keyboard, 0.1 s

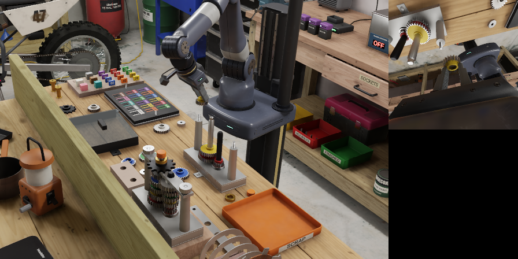R 48 732 1547, 41 86 30, -58 0 81, 26. Base. Camera 959, 1 49 87, 100 -3 0

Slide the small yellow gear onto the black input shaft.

> d9 r7 s21 e1 x25
